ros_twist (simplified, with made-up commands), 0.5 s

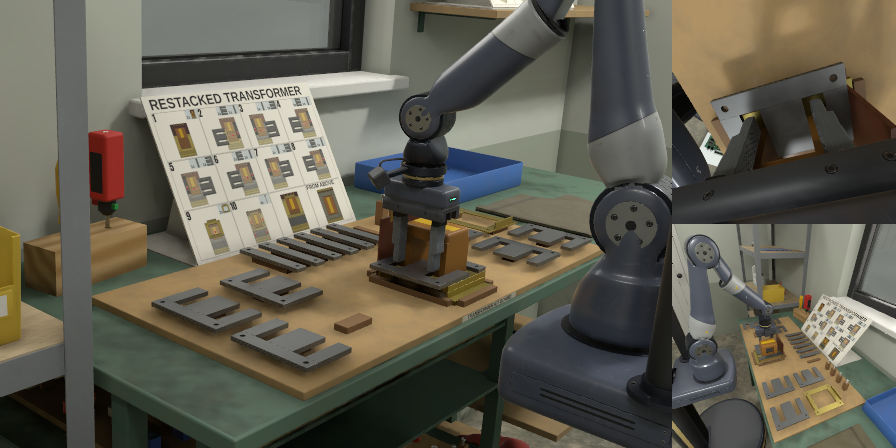R 370 68 946, -1 0 -100, 100 0 -1, 54. Base. Camera -356 1169 1375, 60 -75 -28, -77 -64 6

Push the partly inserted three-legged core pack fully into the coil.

twist: {linear: {x: -0.002, y: 0.095, z: -0.016}, angular: {x: 0.00, y: 0.00, z: 0.00}}
gripper: {position: 0.054}
cmd_vel: {linear: {x: 0.000, y: 0.000}, angular: {z: 0.000}}
